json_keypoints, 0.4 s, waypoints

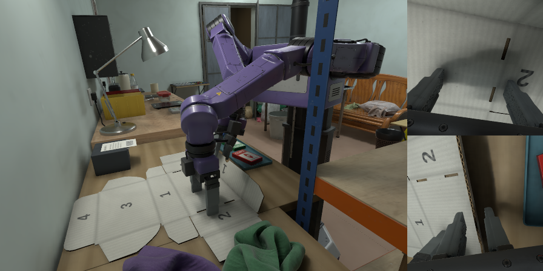R 528 50 60, 31 -9 -95, -91 25 -32, 30. L 666 138 15, 1 0 -100, 27 96 0, 91. Base. Camera 933 506 340, -57 -75 -33, -78 62 -6
{"right": {"points": [490.8, 60.0, 173.5, 551.1, 43.3, 68.1, 505.3, 55.9, 51.8]}, "left": {"points": [665.4, 138.3, 134.8, 681.1, 191.8, 14.8, 650.9, 84.4, 14.8]}, "base": [0.0, 0.0, 0.000]}

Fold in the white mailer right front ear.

{"right": {"points": [495.3, 59.6, 168.4, 541.4, 47.0, 57.8, 523.0, 52.1, 51.4]}, "left": {"points": [666.1, 138.0, 146.1, 681.1, 192.1, 26.2, 651.3, 84.2, 26.0]}}
